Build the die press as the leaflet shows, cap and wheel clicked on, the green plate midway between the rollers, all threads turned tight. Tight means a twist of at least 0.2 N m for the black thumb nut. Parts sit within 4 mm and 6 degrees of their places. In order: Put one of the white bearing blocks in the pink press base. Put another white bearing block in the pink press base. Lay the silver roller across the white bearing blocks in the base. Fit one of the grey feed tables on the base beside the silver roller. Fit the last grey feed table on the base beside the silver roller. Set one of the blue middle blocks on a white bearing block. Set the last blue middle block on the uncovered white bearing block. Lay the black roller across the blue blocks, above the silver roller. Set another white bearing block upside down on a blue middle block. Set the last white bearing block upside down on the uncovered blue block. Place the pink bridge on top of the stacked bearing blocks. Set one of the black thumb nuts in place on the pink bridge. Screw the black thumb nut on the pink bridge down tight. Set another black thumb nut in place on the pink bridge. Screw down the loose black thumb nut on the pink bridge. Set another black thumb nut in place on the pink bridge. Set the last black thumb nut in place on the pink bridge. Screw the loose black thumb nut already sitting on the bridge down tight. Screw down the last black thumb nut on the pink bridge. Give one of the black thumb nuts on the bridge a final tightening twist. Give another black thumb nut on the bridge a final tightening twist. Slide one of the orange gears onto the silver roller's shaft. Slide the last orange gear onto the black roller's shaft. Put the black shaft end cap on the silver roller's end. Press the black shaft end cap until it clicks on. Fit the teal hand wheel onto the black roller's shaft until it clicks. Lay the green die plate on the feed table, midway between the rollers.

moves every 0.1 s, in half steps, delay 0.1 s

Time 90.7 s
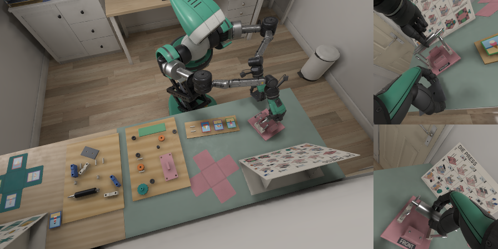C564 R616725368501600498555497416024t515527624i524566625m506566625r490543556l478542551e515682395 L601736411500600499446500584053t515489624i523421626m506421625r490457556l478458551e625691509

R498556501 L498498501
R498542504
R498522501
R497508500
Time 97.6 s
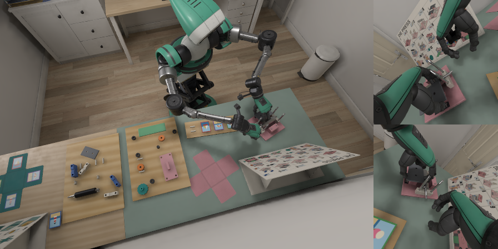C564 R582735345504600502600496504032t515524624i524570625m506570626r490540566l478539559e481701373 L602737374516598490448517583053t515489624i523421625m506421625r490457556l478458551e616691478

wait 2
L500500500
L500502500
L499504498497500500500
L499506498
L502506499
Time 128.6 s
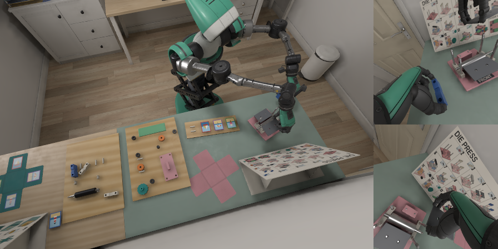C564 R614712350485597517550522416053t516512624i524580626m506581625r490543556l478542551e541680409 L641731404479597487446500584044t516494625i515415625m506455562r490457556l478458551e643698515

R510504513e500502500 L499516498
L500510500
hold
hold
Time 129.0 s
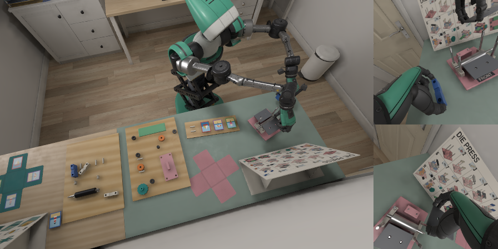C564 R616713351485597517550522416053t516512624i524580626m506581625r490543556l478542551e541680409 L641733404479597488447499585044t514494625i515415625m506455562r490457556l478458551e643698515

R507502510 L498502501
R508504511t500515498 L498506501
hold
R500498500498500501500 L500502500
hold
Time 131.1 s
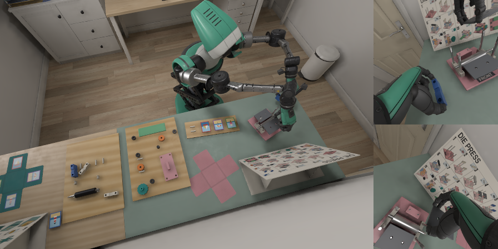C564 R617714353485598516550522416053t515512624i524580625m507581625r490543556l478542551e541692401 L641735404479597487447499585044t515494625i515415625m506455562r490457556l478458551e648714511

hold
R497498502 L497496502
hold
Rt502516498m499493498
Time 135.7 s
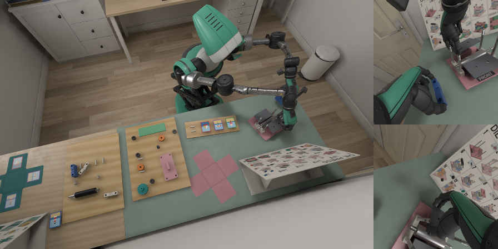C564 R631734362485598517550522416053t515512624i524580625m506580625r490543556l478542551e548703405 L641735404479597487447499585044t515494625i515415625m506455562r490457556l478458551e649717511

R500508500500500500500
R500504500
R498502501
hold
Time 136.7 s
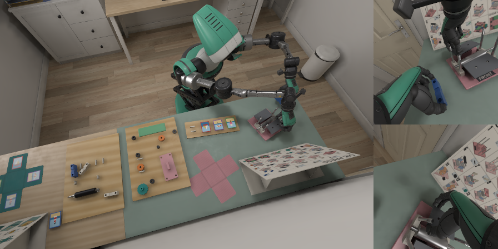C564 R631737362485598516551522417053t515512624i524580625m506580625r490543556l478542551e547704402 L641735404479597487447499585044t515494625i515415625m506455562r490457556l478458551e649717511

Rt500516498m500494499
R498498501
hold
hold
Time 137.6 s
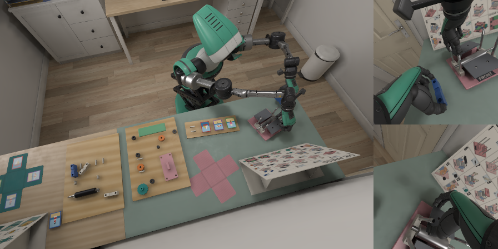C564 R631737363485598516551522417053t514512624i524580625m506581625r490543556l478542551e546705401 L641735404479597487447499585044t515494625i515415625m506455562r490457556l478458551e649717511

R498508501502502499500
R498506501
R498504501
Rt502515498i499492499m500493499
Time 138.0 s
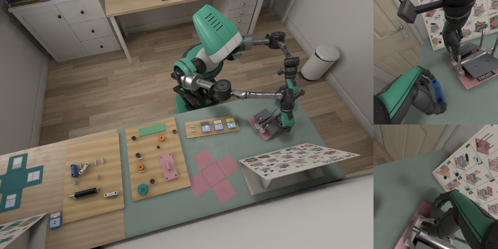C564 R631739362486597518550522416053t514512624i524580625m506581625r490543556l478542551e545706399 L641735404479597487447499585044t515494625i515415625m506455562r490457556l478458551e649717511

R500502500
hold
hold
hold
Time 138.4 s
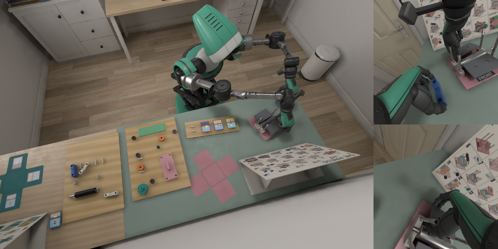C564 R631739362486597518550522416053t515512624i524580625m506581625r490543556l478542551e545706399 L641735404479597487447499585044t515494625i515415625m506455562r490457556l478458551e649717511

hold
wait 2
Rt501508500i500496500m500497500
Rt500499500i500499500m500499500
Ri500501500m500501500
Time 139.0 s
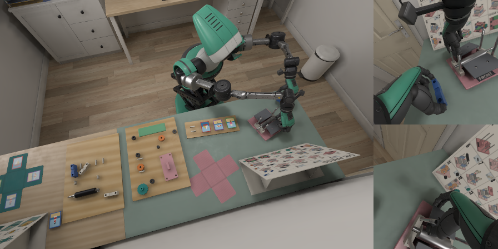C564 R631740362486597518550522416053t515512624i524580625m506581625r490543556l478542551e545706399 L641735404479597487447499585044t515494625i515415625m506455562r490457556l478458551e649717511

Rt500499500i500502500m500502500
Rt500499500i500503500m500503500
Rt500498500i500503500m500503500
Rt500498500
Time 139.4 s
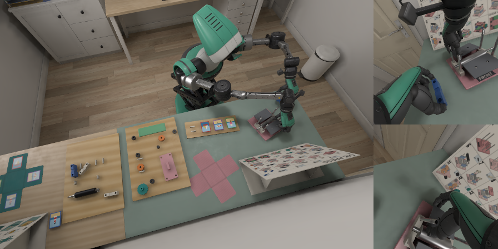C564 R631740363486597518550522416058t515510624i524582625m506583625r490543556l478542551e545706399 L641735404479597487447499585044t515494625i515415625m506455562r490457556l478458551e649717511

Ri500502500r500498504l500499504
Rr500499504l500499503
Rr500498507l501498506
Rl500499503
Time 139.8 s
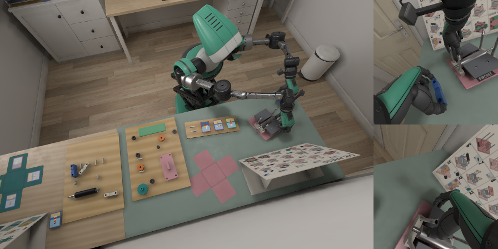C564 R631740363486597518550522416062t515508624i524585625m506585625r490541559l478541553e545706399 L641735404479597487447499585044t515494625i515415625m506455562r490457556l478458551e649717511

Rr500500504
Rt500501500r500500502l500500502
R498496501r500500502 L498490497
R500490500r500500502 L495474494
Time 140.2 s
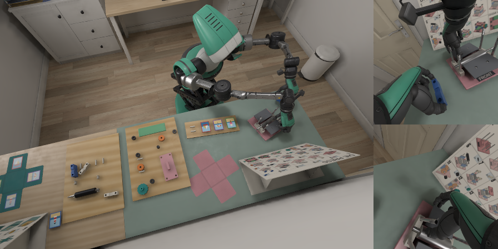C564 R631740363486597518550522416062t515508624i524585625m506585625r490541564l478540557e545706399 L641735404479597487447499585044t515494625i515415625m506455562r490457556l478458551e649717511

R502476496r500500502l501500502 L493454488
R504464495 L493436483502500499500
R502470496499500498500 L491428482
R500486500 L493452490
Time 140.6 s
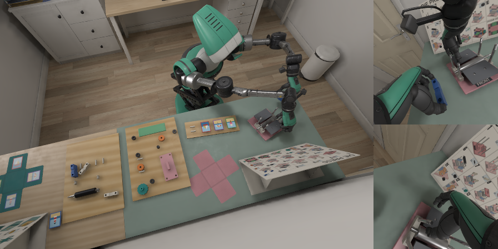C564 R631735362486597518550523416061t515509624i524585625m506585625r490541566l479539559e549703406 L640727401479597488447499585044t515494625i515415625m506455562r490457556l478458551e648714505

L496482495
hold
hold
R498494501 L496488495
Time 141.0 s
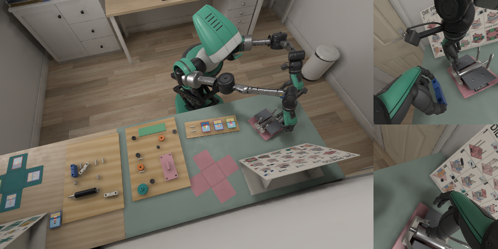C564 R631734362487598518550522416061t515509624i524585625m506585625r490541566l479539559e551703409 L639721400479597488447499585044t515494625i515415625m506455562r490457556l478458551e647711502

R497494500 L494480489
L496486491
L498496497
hold
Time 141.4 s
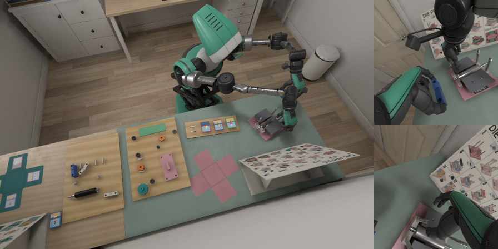C564 R631733362487598517550522416061t515509624i524585625m506585625r490541566l479539559e550702409 L638718398479597488447499585044t515494625i515415625m506455562r490457556l478458551e647710500

hold
R497492500 L496494495
R494488499 L494488489
Re494498492 L496490491
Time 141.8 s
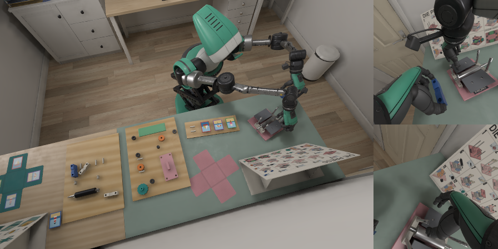C564 R631733362487598517550522416061t515509624i524585625m506585625r490541566l479539559e550702409 L638718398479597488447499585044t515494625i515415625m506455562r490457556l478458551e647710499

hold
L500498500497500500500
R500498500
L498500501500500500500
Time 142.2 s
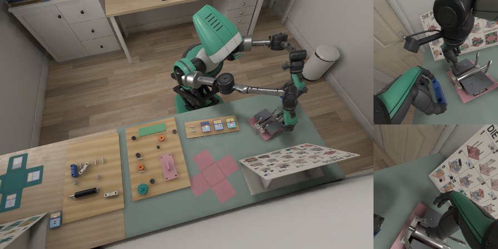C564 R631732361487598517550522416061t515509624i524585625m506585625r490541566l479539559e550702408 L638717396479597487447500585044t515494625i515415625m506455562r490457556l478458551e646709498

hold
R500498500
R496490498 L496494495
R492482496e505492514 L494492489
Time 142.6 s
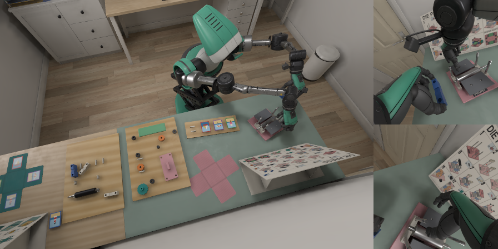C564 R630732361487598517550522416061t515509624i524585625m506585625r490541566l479539559e550702409 L638717396479597487447500585044t515494625i515415625m506455562r490457556l478458551e646710498

R492486496e505494514 Le495488494
Re503498508
hold
R500498500 L498498501
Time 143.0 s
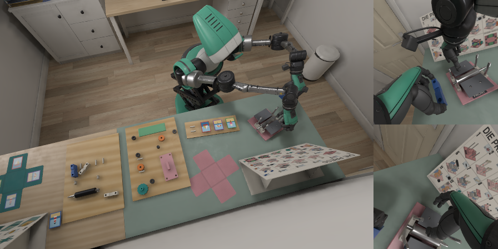C564 R629730361487598517550522416061t515509624i524585625m506585625r490541566l479539559e551701411 L637716395479597487447500585044t515494625i515415625m506455562r490457556l478458551e646708496

hold
hold
L493492483
L485484469
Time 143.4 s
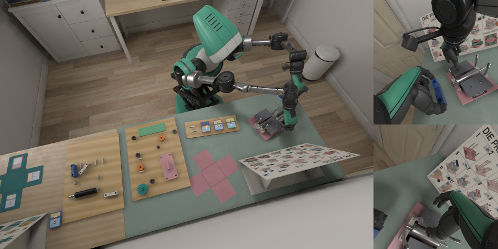C564 R629730360487598517550522416061t515509624i524585625m506585625r490541566l479539559e550701410 L637716395479597487447500585044t515494625i515415625m506455562r490457556l478458551e646708496

L487488475
L496496491502498499500
hold
hold
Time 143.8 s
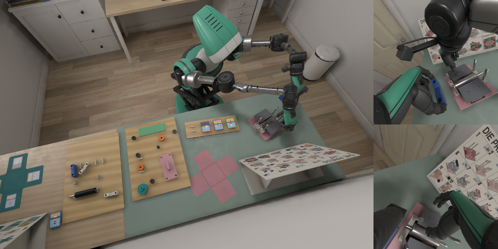C564 R629730360487598517550522416061t515509624i524585625m506585625r490541566l479539559e550701410 L635714390479597488446499584044t515494625i515415625m506455562r490457556l478458551e644706491

hold
R494490495
R480470483e483486480
R461448471e466476458
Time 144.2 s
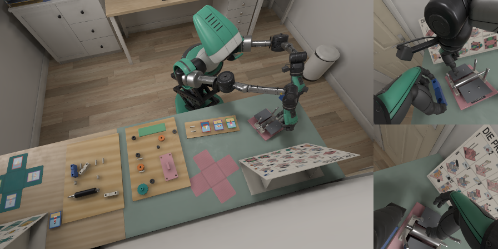C564 R629729360487598517550522416061t515509624i524585625m506585625r490541566l479539559e550701410 L635714390480597488446499584044t515494625i515415625m506455562r490457556l478458551e644706491

R448440466e452468448 Le502498499
R447450472501500502500
R463468483
R484486495
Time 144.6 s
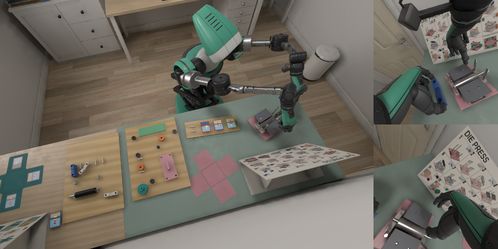C564 R621719354487598517550521416061t515509624i524585625m506585625r490541566l479539559e541695400 L635714390480597488446499584044t515494625i515415625m506455562r490457556l478458551e644706491

hold
hold
hold
R494496499 L495496494
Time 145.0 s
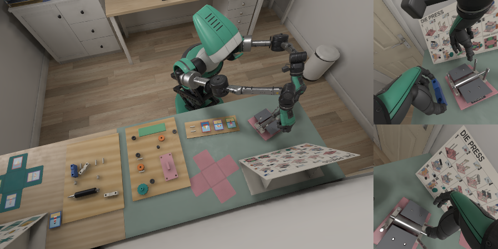C564 R617716353486598517550522416061t515509624i524585625m506585625r490541566l479539559e539694398 L635714390479597488446499584044t515494625i515415625m506455562r490457556l478458551e644706491

R489494496 L492494486
R482492493 L489494476497500500500
R480490493 L486494468
R480490493 L484496465
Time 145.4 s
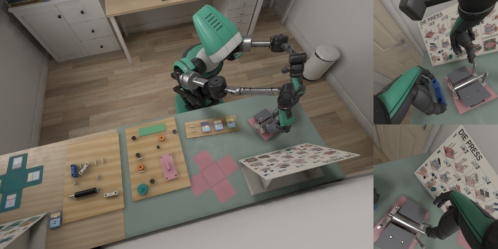C564 R615715352486598517550522416061t515509624i524585625m506585625r490541566l479539559e537693395 L634713386480597487446500584044t515494625i515415625m506455562r490457556l478458551e643705489

R481492494 L484498465
R486494495 L486500471
R490494497501500502500 L489502478
L494502485
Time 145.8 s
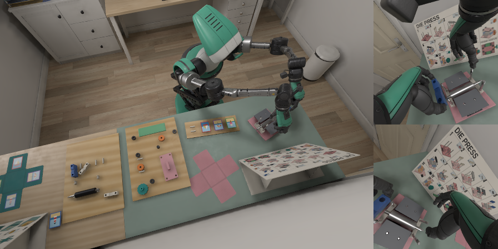C564 R612714350486598517550522416061t515509624i524585625m506585625r490541566l479539559e532693392 L631713379480597487446500584044t515494625i515415625m506455562r490457556l478458551e641704482

R498496501 L496502488
R497498500 L497502492
L496502495499502498500
hold
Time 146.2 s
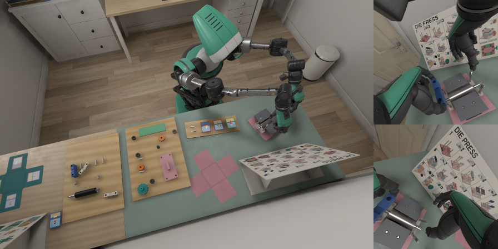C564 R611713350486597518550523417061t515509624i524585625m506585625r490541566l479539559e532693392 L630713377480597487446500584044t515494625i515415625m506455562r490457556l478458551e639704480

L498500501500500500500
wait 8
L500500500
L500504500500498500500
L500506500
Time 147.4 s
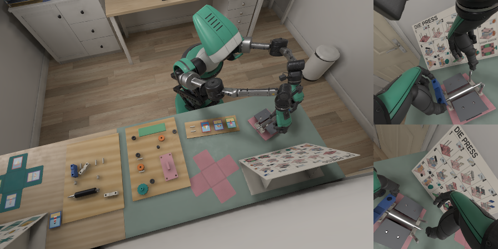C564 R611713350486597518550523417061t515509624i524585625m506585625r490541566l479539559e532693392 L630714377480597487447501585044t515494625i515415625m506455562r490457556l478458551e639705479

L498506501500498500500
L498504501
L500506500
L500506500
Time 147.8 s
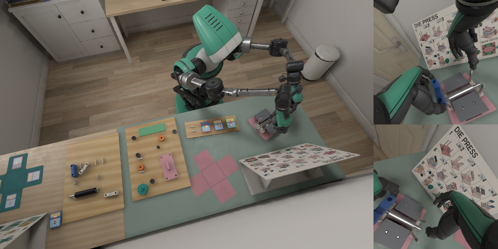C564 R611713350486597518550523417061t515509624i524585625m506585625r490541566l479539559e532693392 L630715377480597486445501584044t515494625i515415625m506455562r490457556l478458551e640705480

L500508500
L498508501
L498506501
L500504500
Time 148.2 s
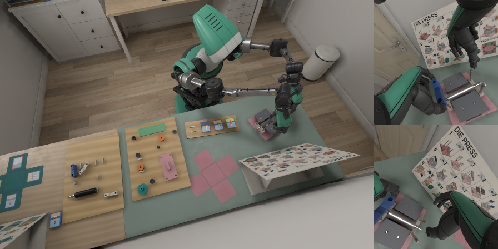C564 R611713350486597518550523417061t515509624i524585625m506585625r490541566l479539559e532693392 L630717377480597486445500584044t515494625i515415625m506455562r490457556l478458551e640706480

L500502500
hold
hold
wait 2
L498508501
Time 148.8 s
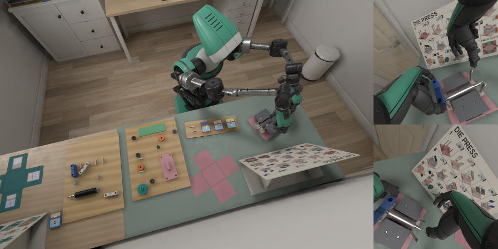C564 R611713350486597518550523417061t515509624i524585625m506585625r490541566l479539559e532693392 L630718377480597486445500584044t515494625i515415625m506455562r490457556l478458551e640706480

L498518501
L501532502
L501542502e508514511
L498550501e508516511
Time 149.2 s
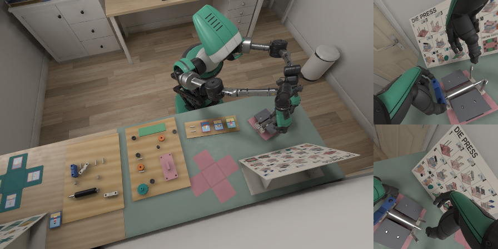C564 R611713350486597518550523417061t515509624i524585625m506585625r490541566l479539559e532693392 L630722377480597486445501584044t515494625i515415625m506455562r490457556l478458551e641708481

L498550501e508520511
L498546501
L500536500
L500522500
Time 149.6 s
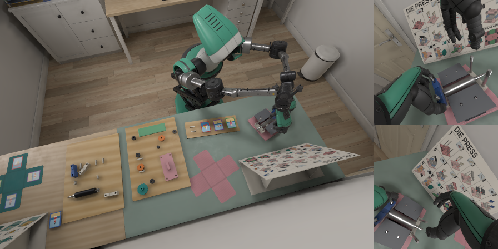C564 R611713350486597518550523417061t515509624i524585625m506585625r490541566l479539559e532693392 L630734377480597486445500584044t515494625i515415625m506455562r490457556l478458551e643712483

L498512501t501476498i502523497
Lt500492500i500508500
Lt500501500i500499500
Lt500501500i500499500
Lt500502500i500499500
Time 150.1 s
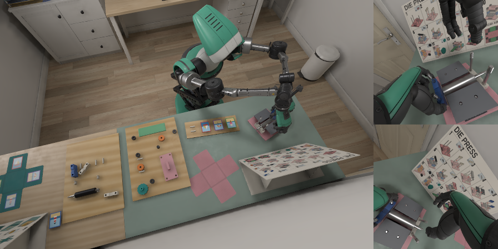C564 R611713350486597518550523417061t515509624i524585625m506585625r490541566l479539559e532693392 L629736377480597486445500584046t515496625i515414625m506455562r490457556l478458551e643714484

Lt500502500i500498500
Lt500505500i500493500m500501502r500501501l500501501
Lt500505500i500492500m500501506r500501502l500500503
Lt500503500i500495500r500502506l500501504
Lm500500506r500501504l501502506
Lt500499500m500500506r500503504
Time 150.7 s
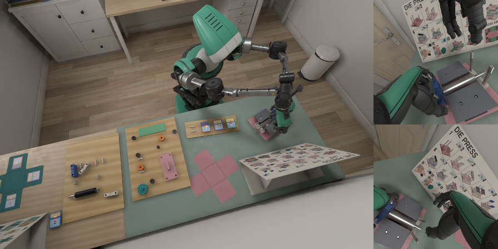C564 R611713350486597518550523417061t515509624i524585625m506585625r490541566l479539559e532693392 L630736377480597486445500584056t515501625i515405625m506456567r490459558l478458554e643714484

Lr500502503l500501502
Lm500500504r500501503l500500502
hold
hold
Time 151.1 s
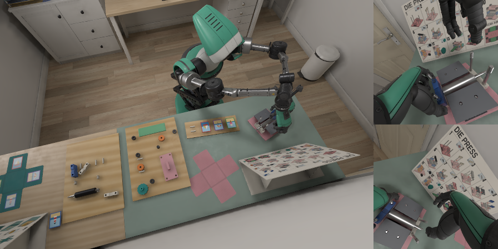C564 R611713350486597518550523417061t515509624i524585625m506585625r490541566l479539559e532693392 L629736377480597486445500584055t515500625i515406625m506456574r490461564l478460558e643714484

L502486503r500499501
L506470505r500499501l501501501
L510454507r500499501
L509450508r500500501
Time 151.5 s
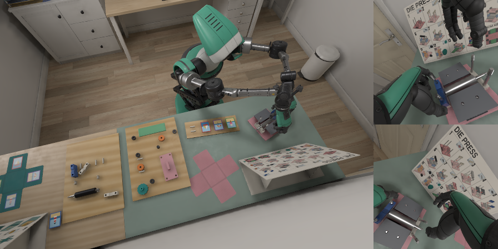C564 R611713350486597518550523417061t515509624i524585625m506585625r490541566l479539559e532693392 L631732377480597486445500584055t515500625i515406625m506456574r490460565l479461560e643713484

L506466505r500500501
hold
hold
hold
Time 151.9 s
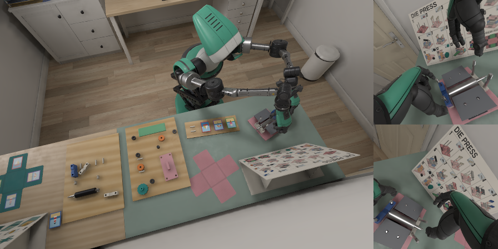C564 R611713350486597518550523417061t515509624i524585625m506585625r490541566l479539559e532693392 L632726378480597486445500584055t515500625i515406625m506456574r490460566l479461560e643711483

hold
R498496501 L498496501
R498482504499500498500e501494504 L497484502e496504498
R499462506e508484514 L495464504497500500500e490506490
R496446505498500497500e515466531 L496448505e482496489
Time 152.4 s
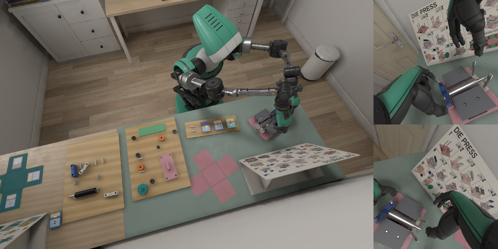C564 R611712350486597518550522416061t515509624i524585625m506585625r490541566l479539559e532692392 L632725378480597486445500584055t515500625i515406625m506456574r490460566l479461560e642711483

R496440505e525452551 L496444505e476488485
R498440504e536436575 L498450501e474486482
R496434508497500500500e519428566 L502456499e473480487
R491418514493500498500e497428540 L502462499e473478490
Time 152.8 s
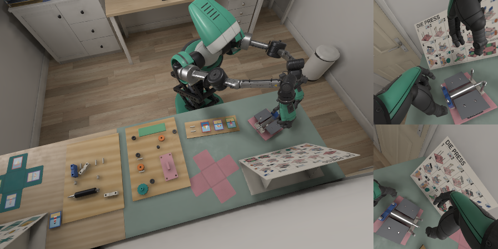C564 R610699351488598517551521416061t515509624i524585625m506585625r490541566l479539559e538681403 L631713379480597485446502584055t515500625i515406625m506456574r490460566l479461560e638709480

R486414515492500496500e487434522 L499468498e473480490
R488432514e484446509 L498480497503500500500e473486490
R495468506e488472501 L500498497e479506488
L503506498e488514491
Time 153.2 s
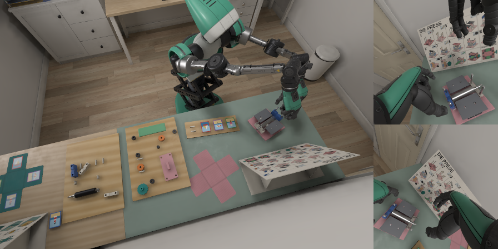C564 R608682355490599513551516416061t515509624i524585625m506585625r490541566l479539559e536667409 L631705379480597486445501584055t515500625i515406625m506456574r490460566l479461560e632704478

R503504498e499506498 L503508498
hold
hold
hold
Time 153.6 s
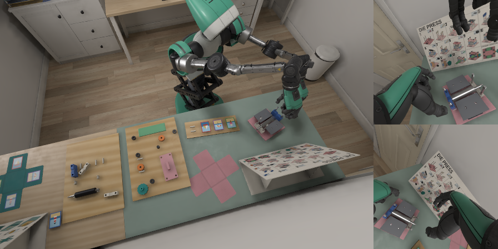C564 R608682354490599513551517416061t515509624i524585625m506585625r490541566l479539559e535666409 L632707378480597486445501584055t515500625i515406625m506456574r490460566l479461560e630706477

Rt500498500i499502500m500497499
R500498500t500493501i497508501m499481492
Rt500486500i494515500m499465474
Rt500483499i493517499m500464458
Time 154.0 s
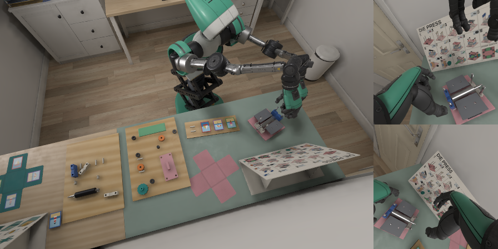C564 R608682354490599513551516415062t515506625i523588626m506579623r490541566l479539559e535666409 L632706378480597486445501584055t515500625i515406625m506456574r490460566l479461560e630706477

Rt500486498i494512497m500478463
Ri498506498m501493476
Ri499502499m501499490
Rm500500495
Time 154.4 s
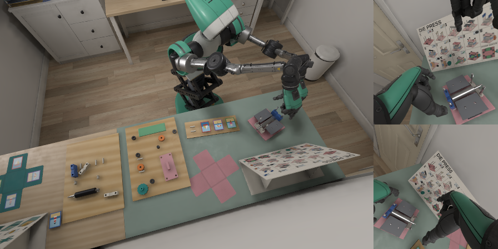C564 R608681354490599513551516415070t515488623i516603625m506543579r490541566l479539559e535666409 L632706378480597486445501584055t515500625i515406625m506456574r490460566l479461560e630706477

Ri499502499
Rm500500499 Lt500501500i501499500m500501502
Lt500504500i503495500m499498518
Lt500508499i506491499m499483538
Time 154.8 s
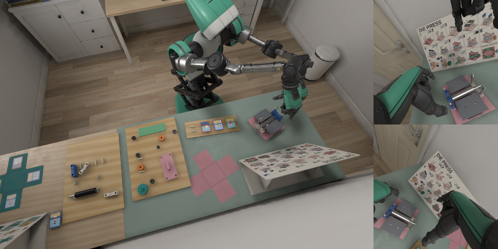C564 R608681354489599513551516416070t515488623i515603625m506544575r490541566l479539559e535666409 L632706378480597486445501584055t515501625i515405625m506456575r490460566l479461560e630706477

Lt500510499i507491499m500449546
Lt500508499i506494499m501446533
Lm501459512
Li501499500m501478501
